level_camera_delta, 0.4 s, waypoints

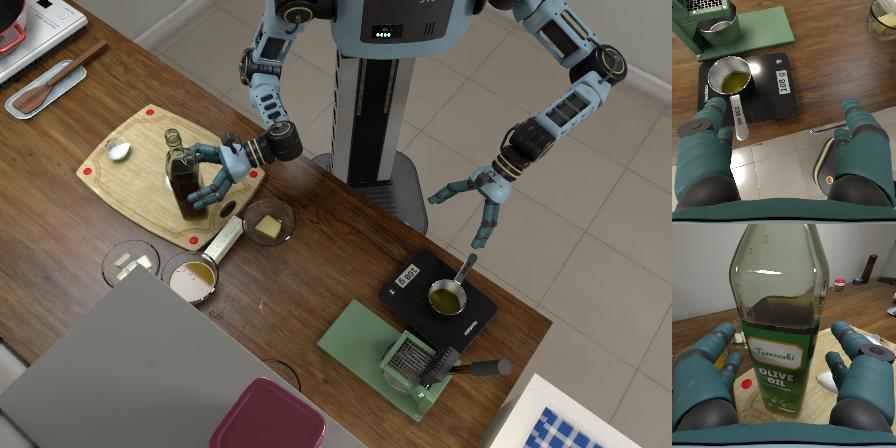R -270 1079 706, -91 17 -37, -37 0 93, 96, tips 18 -57 131, 19 55 132, -19 56 132, -19 -56 131. L 302 1082 621, -55 72 -42, -61 0 80, 112, tips 19 66 131, 19 -66 131, -19 -67 131, -19 66 131. Camera 2084, 4 87 49, 100 -4 0

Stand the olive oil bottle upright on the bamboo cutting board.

R530490510500500500507t500496500i500505500m500505500r500495500 L499500499500500500499t500501500i500500500m500500500r500500500
